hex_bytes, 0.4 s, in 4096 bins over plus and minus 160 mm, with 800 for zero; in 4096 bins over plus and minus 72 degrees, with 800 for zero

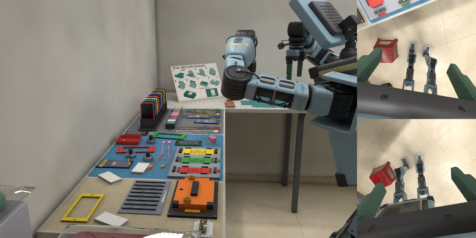R 533 268 1675, 0 100 0, 63 0 78, 110. L 274 294 1520, 0 100 0, 63 0 77, 110. Base. Camera 1486, -1 27 96, 100 2 0

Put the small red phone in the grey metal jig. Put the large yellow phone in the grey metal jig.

B3F939A557FF7F894B000B4D5B77C4800800800000800800800
